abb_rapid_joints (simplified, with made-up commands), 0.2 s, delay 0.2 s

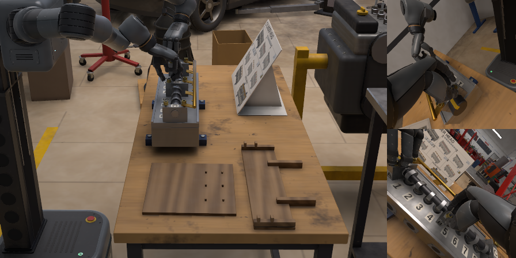R joints 93 68 -102 135 41 -60 94, 518 -60 188, 6 1 -100, 98 20 6, 19, tips 16 29 123, 25 65 125, 6 65 125, -13 40 64. L joints 80 71 -76 99 136 -70 -74, 518 148 190, -3 -6 -100, 33 94 -7, 19, tips 16 -29 123, 25 -64 124, 6 -65 124, -13 -40 64. Torso joints 671. Base. Camera 617 -1826 865, 0 89 -45, 100 1 0
T_ROB_R: MoveAbsJ [93.4,68.4,-102.0,134.6,41.1,-59.6,93.7], v10, fine, tool0;
T_ROB_R: g_MoveTo 19.3;
T_ROB_R: Set_thumb [16.3,29.2,123.1];
T_ROB_R: Set_index [25.1,64.6,124.6];
T_ROB_R: Set_middle [5.6,65.3,124.6];
T_ROB_R: Set_ring [-13.1,39.8,64.0];
T_ROB_L: MoveAbsJ [79.6,71.1,-76.3,99.5,136.3,-69.6,-74.2], v10, fine, tool0;
T_ROB_L: g_MoveTo 18.8;
T_ROB_L: Set_thumb [16.4,-29.5,123.0];
T_ROB_L: Set_index [25.1,-64.4,124.2];
T_ROB_L: Set_middle [5.6,-65.1,124.3];
T_ROB_L: Set_ring [-13.1,-40.1,64.2];
Set_torso [671.0];
Set_base [0.0,0.0,0.0];

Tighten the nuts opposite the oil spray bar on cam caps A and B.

T_ROB_R: MoveAbsJ [99.4,75.3,-109.0,130.4,60.9,-26.6,44.8], v150, fine, tool0;
T_ROB_R: g_MoveTo 19.5;
T_ROB_R: Set_thumb [16.4,28.9,123.1];
T_ROB_R: Set_index [25.6,64.7,124.7];
T_ROB_R: Set_middle [5.6,65.2,124.8];
T_ROB_R: Set_ring [-13.3,40.0,65.6];
T_ROB_L: MoveAbsJ [82.5,85.6,-84.9,121.6,116.6,-38.5,-29.0], v500, fine, tool0;
T_ROB_L: g_MoveTo 19.5;
T_ROB_L: Set_thumb [16.5,-29.3,123.1];
T_ROB_L: Set_index [24.6,-63.9,124.3];
T_ROB_L: Set_middle [5.6,-65.2,124.5];
T_ROB_L: Set_ring [-13.3,-40.1,66.1];
